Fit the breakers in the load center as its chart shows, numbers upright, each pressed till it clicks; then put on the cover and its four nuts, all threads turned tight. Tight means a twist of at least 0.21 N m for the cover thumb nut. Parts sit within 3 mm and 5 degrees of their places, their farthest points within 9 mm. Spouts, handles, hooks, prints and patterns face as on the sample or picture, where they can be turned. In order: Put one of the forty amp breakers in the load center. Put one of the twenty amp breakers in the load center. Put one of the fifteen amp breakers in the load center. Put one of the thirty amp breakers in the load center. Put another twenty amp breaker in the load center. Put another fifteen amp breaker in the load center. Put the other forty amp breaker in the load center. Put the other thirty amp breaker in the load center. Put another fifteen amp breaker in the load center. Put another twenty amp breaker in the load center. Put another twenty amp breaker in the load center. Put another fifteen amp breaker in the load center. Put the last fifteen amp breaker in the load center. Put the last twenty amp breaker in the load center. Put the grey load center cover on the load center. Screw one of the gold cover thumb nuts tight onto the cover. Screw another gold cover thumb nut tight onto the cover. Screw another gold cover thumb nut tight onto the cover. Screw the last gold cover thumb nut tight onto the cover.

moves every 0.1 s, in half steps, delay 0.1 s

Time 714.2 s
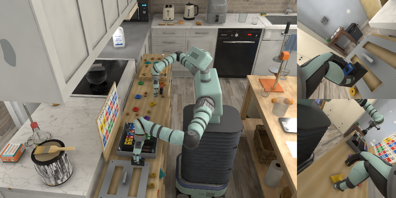C536 R502764641500600499485499401060t513503604i518576605m504576605e554717712 L470756466500600500512500599020t513477604i518445605m503445605e542713456

B493441502
B494446501
B495452501
B496459501
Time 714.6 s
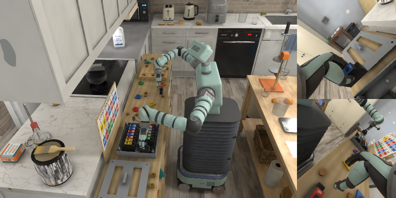C536 R508764665500600499486499401060t513503604i518576605m504576605e559717737 L477755491500600500512500599020t513477604i518445605m503445605e548713482

B496466501
B497473500
B498482500
Lt502481494m501508497 B499491500
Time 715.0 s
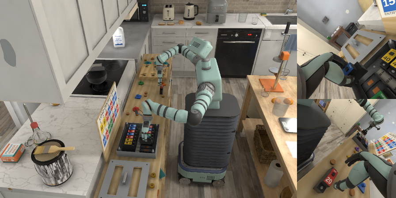C536 R511764679500600499486499401060t513503604i518576605m504576605e562717753 L480755505500600500512500599020t513477604i518445605m503445605e552713497

hold
hold
hold
hold
